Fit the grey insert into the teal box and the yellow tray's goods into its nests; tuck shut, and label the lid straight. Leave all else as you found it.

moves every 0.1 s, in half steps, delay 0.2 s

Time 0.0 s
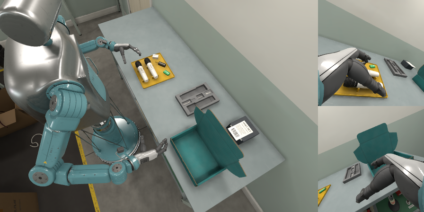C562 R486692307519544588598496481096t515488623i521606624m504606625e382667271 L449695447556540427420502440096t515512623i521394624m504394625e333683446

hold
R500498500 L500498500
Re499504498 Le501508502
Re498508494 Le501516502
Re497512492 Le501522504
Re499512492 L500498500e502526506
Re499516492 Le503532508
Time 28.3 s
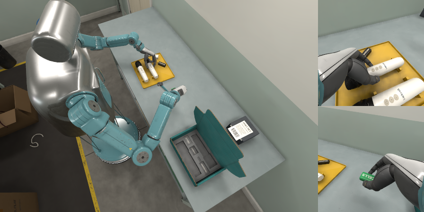C562 R517699382478584550592500540014t516526624i515566625m506544566e471690291 L477726456503581442411476461020t515478625i515429626m506456574e382694482

Lt502472491i503525492m500500497
Lt502472491i503526491m500500497
R495498498 L500496500t501478494i502522494m500500497
R484496491 L500490500t501486497i501514497m500500497
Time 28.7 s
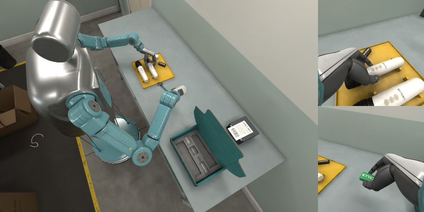C562 R517699382478584550592500540014t516526624i515566625m506544566e471690291 L477726456503581442411476461017t516476624i516430625m506456571e382694482

R472496480503498501500 L501476502m500500497
R461496473 L500460500t501487497i502513497m500500497
R459498472503498503500 L500444500t501488497i502512497m500500497
R465502478 L500438500t502486497i502514497m500500497
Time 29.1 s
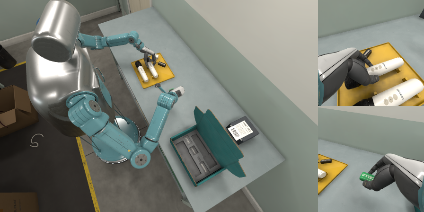C562 R513699380477583550591500541014t516526624i515566625m506544566e469690288 L477722456503581442411476461018t515476624i515430625m507456567e382693483

R476504485 L500442500t502484496i502517496
L500456500t502481495i502520495m500499498
L500470500t502478494i503522493
Lt502476493i503523492
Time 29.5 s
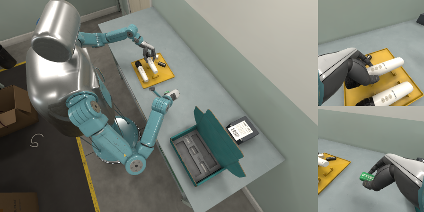C562 R507699376476583551591501541014t516526624i515566625m506544566e465689282 L477711456503581442411476461018t515476624i515430625m507456564e384690485

hold
L500500500
Lt502477493i504522493
hold
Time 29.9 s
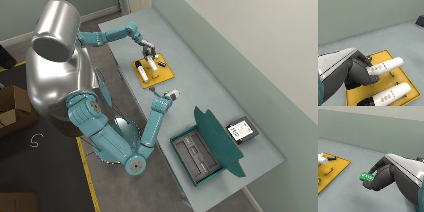C562 R507699376476582551591501541014t516526624i515566625m506544566e465689281 L477708456503581442411476461018t515476624i514431625m507455563e385689486

B499494501
B496484502
B494472502
B492461503
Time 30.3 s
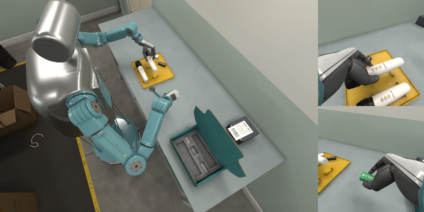C562 R507699375476583551591501542014t516526624i515566625m506544566e465689281 L477708455503581442411476461018t515476624i515430625m507455563e386689485

B490452505
B488445506
B487440505
B487437505
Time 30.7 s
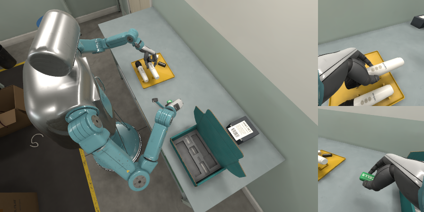C562 R511699358475583551590501543014t516526624i515566625m506544566e469689266 L480708438504581442412476460018t515476624i515430625m507455563e388689470

B487437506
B487439506
B488443506
B489449505
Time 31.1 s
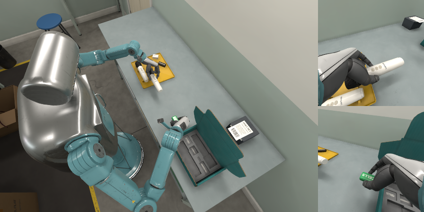C562 R517699332474582550590501544014t516526624i515566625m506544566e477689240 L484708412505581442412476459018t515476624i515430625m507455563e392689443

B491457504
B493466503
B495477502
B497489501
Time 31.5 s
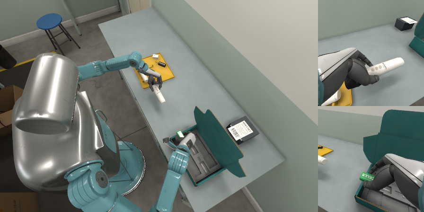C562 R522699313474582550589501545014t516526624i515566625m506544566e483689219 L488708392506582442413476457018t515476624i515430625m507455563e395689420

hold
hold
hold
Lt503478493
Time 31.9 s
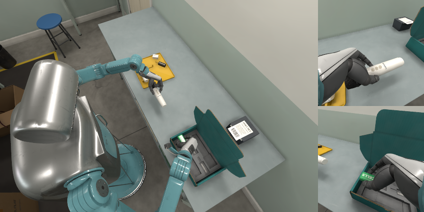C562 R523699309474582550589501546014t516526624i515566625m506544566e485689213 L489708388506581442413476457018t515476624i515430625m507455563e396689413

hold
hold
R511498507
R525498512 Lt503477494
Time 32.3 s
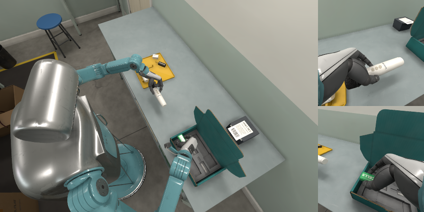C562 R523699309474583550589501546014t516526624i515566625m506544566e485689213 L489708388506581442413476457018t516476624i515430625m507455563e396689414

R538508519
R544522523
R539540520
R531556517
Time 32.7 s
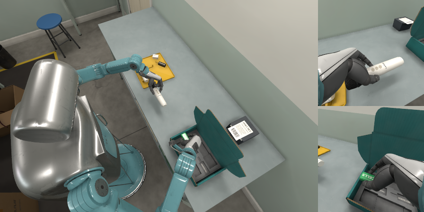C562 R528700312473582550589501546014t516526624i515566625m506544566e487690216 L489708388506581442413476457018t516476624i515430625m507455563e396689414

R516564509i501494498 Lt502479494i503520494
R505562502i501495499 Lt501479494
R500550500 Lt501480494
R500534500t500506499i501495499 Li502520494
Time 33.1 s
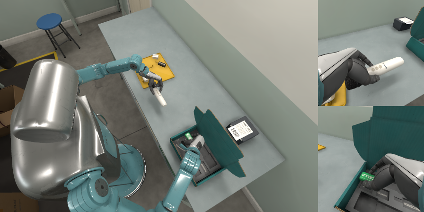C562 R534712315473582550589501546014t516525624i515565625m506544566e487692221 L489708388506581442413476457018t516476624i516430625m507455563e396689414

R500520500
R499508498m500501500 Lt502478494i502521494
R499502498t500505499
R500500500
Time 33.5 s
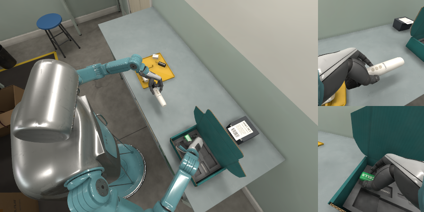C562 R534718315473582550589501546014t516526624i515566625m506544566e484695221 L489708388506581442413476457018t516476624i516430625m507455563e396689414

hold
hold
Lt502480495i502521494
R500500500
R500502500
